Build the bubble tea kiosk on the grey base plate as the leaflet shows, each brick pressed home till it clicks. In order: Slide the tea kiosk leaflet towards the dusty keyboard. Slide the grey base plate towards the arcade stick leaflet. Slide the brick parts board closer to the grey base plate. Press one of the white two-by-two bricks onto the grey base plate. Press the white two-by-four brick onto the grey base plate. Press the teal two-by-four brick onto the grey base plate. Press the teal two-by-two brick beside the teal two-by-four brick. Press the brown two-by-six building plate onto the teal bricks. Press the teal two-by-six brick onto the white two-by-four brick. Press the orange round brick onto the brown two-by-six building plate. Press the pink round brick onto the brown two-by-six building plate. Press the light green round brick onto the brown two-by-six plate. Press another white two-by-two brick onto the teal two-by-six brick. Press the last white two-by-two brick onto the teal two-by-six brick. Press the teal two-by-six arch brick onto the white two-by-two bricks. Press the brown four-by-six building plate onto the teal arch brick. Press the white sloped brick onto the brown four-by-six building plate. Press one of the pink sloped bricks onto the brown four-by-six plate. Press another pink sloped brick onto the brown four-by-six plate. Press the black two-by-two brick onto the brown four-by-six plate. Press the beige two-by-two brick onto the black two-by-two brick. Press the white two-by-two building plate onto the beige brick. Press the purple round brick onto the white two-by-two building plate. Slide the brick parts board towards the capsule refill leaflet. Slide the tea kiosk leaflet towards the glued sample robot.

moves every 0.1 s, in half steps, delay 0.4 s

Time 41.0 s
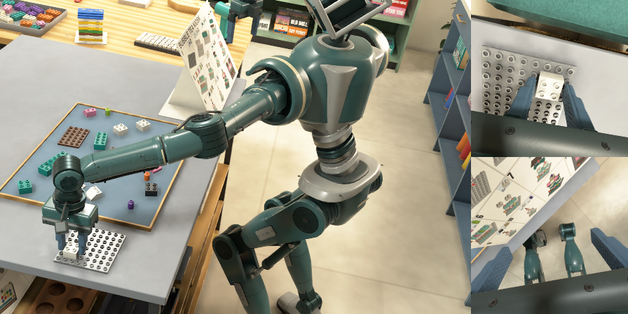C534 R531692694501600500566500575110e596647728 L438745489500600500402500518038e508674512

L485490615500538498500
L484492621500538500500
L484496619500538500503
L484500619502538498500
L484506619502538498500
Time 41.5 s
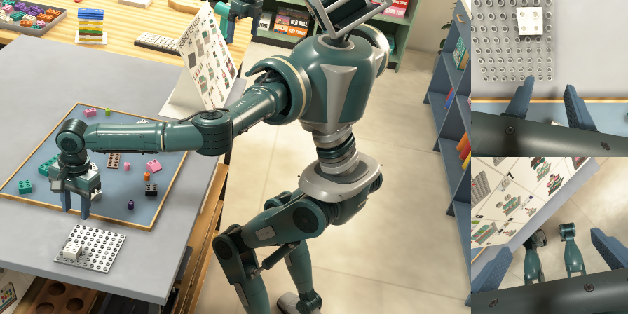C534 R531692694501600500566500575110e596647728 L435737513500600499410500544042e510672511

L486510620502538500500
L488512602500532500500
L490512582500526500500
L494508548500516500500
hold
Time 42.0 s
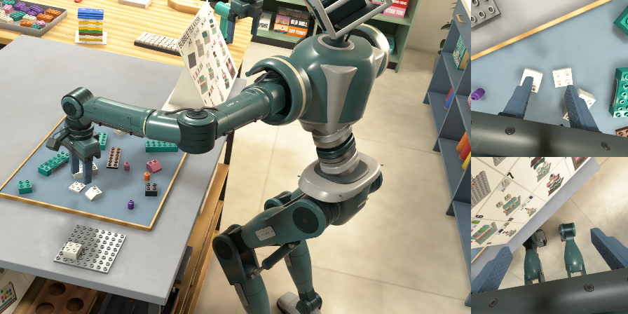C534 R531692694501600500566500575110e596647728 L431736546500600500433500574045e500675517

L500500500
hold
hold
hold
hold
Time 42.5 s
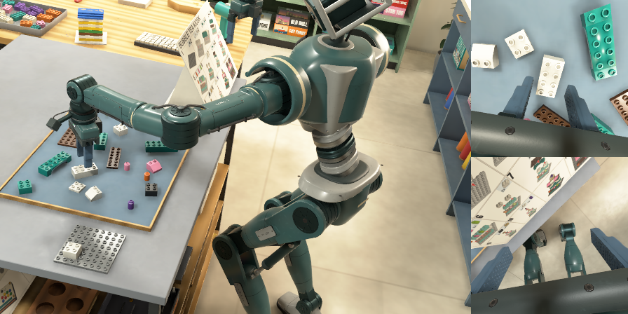C534 R531692694501600500566500575110e596647728 L429739564500600499449501586045e492678524

L500500498
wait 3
L500516500
L498530500
L498534500
L500530500
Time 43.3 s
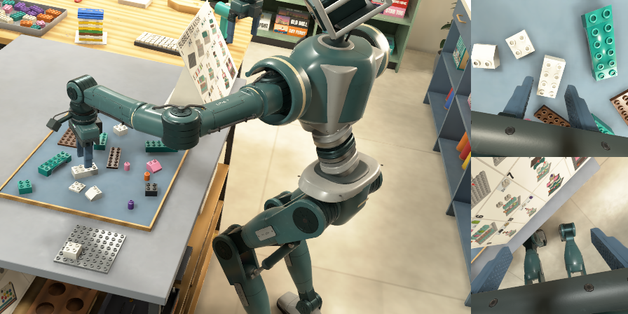C534 R531692694501600500566500575110e596647728 L429739564500600500449500586045e493678524

L500522500
L500512500
L500506500
hold
hold
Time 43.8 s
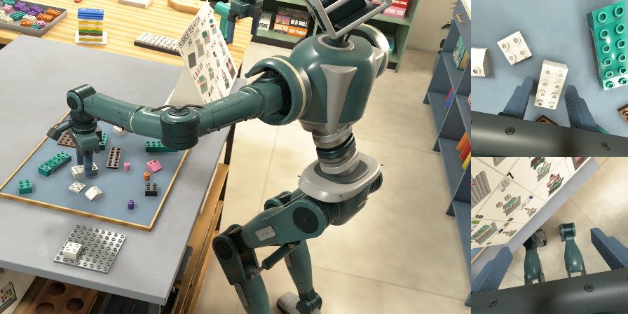C534 R531692694501600500566500575110e596647728 L429746564500600500449501586045e492679525

L500500500500500500474
hold
hold
hold
hold
hold
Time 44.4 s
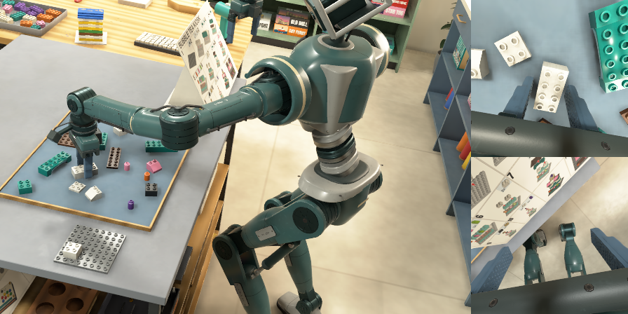C534 R531692694501600500566500575110e596647728 L429747564500600500449500586041e492679525

L500476500
L502454492500496500500
L507452460500484500500
L514462427500472500500
L517472403502464500500
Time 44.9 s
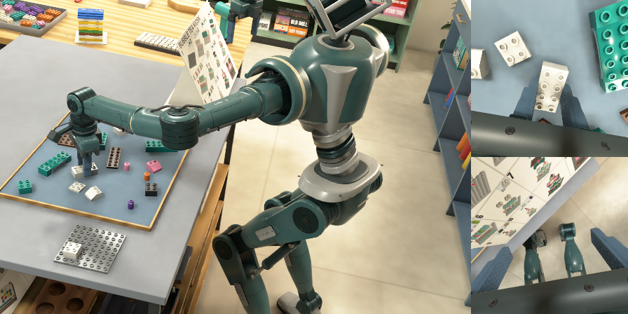C534 R531692694501600500566500575110e596647728 L429747564500600500449500586030e492679525

L519484392500460500500e550484460
L520490390500458500500e551490464
L520490390500456500500
L522492388500456500500
L523498386498458500500
